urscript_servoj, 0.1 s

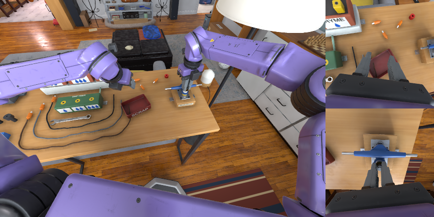R joints 118 11 64 72 94 96 -10, 576 -6 101, 0 0 -100, 54 -84 0, 13. L joints 133 66 65 129 57 92 35, 499 254 143, 50 0 -86, 0 -100 0, 45. Torso joints 736. Base. Head 10 54. Camera 142 44 515, 57 8 -82, 17 -99 2
servoj([2.0595, 0.1971, 1.1126, 1.2493, 1.6331, 1.6792, -0.1807]) # right
rq_move(219) # right
servoj([2.3151, 1.1493, 1.1416, 2.2464, 0.9937, 1.6096, 0.6037]) # left
rq_move(133) # left
set_torso([0.736])
set_base([0.000, 0.000, 0.0000])
set_head([0.1667, 0.9415])

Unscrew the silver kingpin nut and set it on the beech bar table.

servoj([2.0519, 0.2006, 1.1220, 1.2482, 1.6206, 1.6922, -0.7982]) # right
rq_move(255) # right
servoj([2.3154, 1.1475, 1.1419, 2.2466, 0.9939, 1.6104, 0.6044]) # left
set_base([0.000, 0.000, 0.0004])
